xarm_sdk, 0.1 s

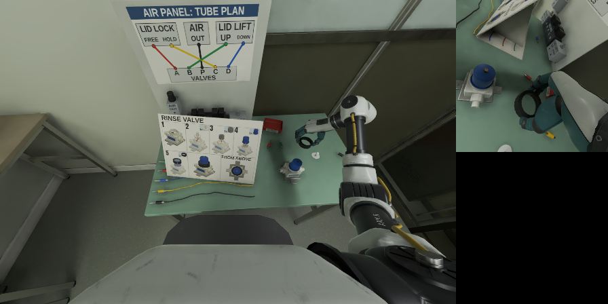R 503 -367 970, -1 1 -100, 36 93 0, 51, tips 15 12 124, 24 79 125, 6 78 125, -11 42 56, -22 42 51. Base. Camera 65 -5 1533, 56 0 -83, 0 -100 0
arm.set_servo_cartesian([503.0, -366.8, 970.4, 179.8, -0.5, 158.6])
arm.set_gripper_position(452)
arm.move_thumb(15.3, 12.4, 124.2)
arm.move_index(24.4, 78.6, 125.3)
arm.move_middle(6.1, 78.4, 125.3)
arm.move_ring(-10.5, 42.3, 56.2)
arm.move_little(-22.0, 41.7, 51.0)
base.move(0.0, 0.0, 0.0)

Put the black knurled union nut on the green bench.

arm.set_servo_cartesian([510.5, -371.3, 927.0, 180.2, 0.1, 158.7])
arm.set_gripper_position(320)
arm.move_thumb(16.5, 35.1, 120.7)
arm.move_index(22.9, 67.0, 123.4)
arm.move_middle(6.1, 66.8, 122.3)
arm.move_ring(-10.7, 42.5, 55.9)
arm.move_little(-21.5, 41.3, 51.2)
base.move(0.1, 0.1, 0.0)
